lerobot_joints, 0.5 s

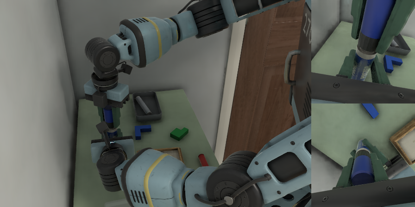R joints 71 -1 -71 45 59 -85 -36, 542 -25 870, -1 0 -100, -98 18 1, 31. L joints 38 0 -27 44 101 -47 79, 544 -32 816, 36 -90 -25, -93 -38 0, 30. Torso joints 519. Base. Camera 261 620 1405, 19 -80 -57, -98 -22 -1
{"right_j1.pos": 70.9, "right_j2.pos": -1.3, "right_j3.pos": -71.0, "right_j4.pos": 45.0, "right_j5.pos": 58.6, "right_j6.pos": -84.8, "right_j7.pos": -36.2, "right_grip.pos": 28, "left_j1.pos": 38.0, "left_j2.pos": 0.3, "left_j3.pos": -27.1, "left_j4.pos": 43.8, "left_j5.pos": 100.8, "left_j6.pos": -46.9, "left_j7.pos": 79.4, "left_grip.pos": 27, "t1.pos": 519.0, "forward.pos": 0.0, "left.pos": 0.0, "turn_left.pos": 0.0}

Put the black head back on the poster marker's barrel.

{"right_j1.pos": 70.8, "right_j2.pos": -1.2, "right_j3.pos": -71.2, "right_j4.pos": 44.7, "right_j5.pos": 58.7, "right_j6.pos": -84.3, "right_j7.pos": -31.0, "right_grip.pos": 0, "left_j1.pos": 38.0, "left_j2.pos": 0.3, "left_j3.pos": -27.1, "left_j4.pos": 43.9, "left_j5.pos": 100.8, "left_j6.pos": -46.9, "left_j7.pos": 79.3, "left_grip.pos": 0, "t1.pos": 518.8, "forward.pos": -0.1, "left.pos": -0.1, "turn_left.pos": 0.0}
